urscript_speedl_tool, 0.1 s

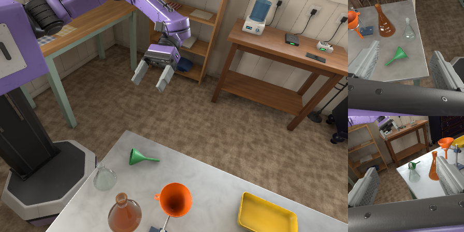R -339 311 26, 72 7 69, 69 10 -72, 94. L -33 353 457, -37 48 -80, -81 26 53, 84. Camera 579, 9 73 68, 99 -13 0

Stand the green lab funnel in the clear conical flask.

speedl(in_tool([0.000, 0.000, 0.000, 0.00, 0.00, 0.00]), a=5) # right
rq_move(0) # right
speedl(in_tool([-0.022, -0.049, 0.131, -0.45, -0.40, 0.43]), a=5) # left
rq_move(27) # left
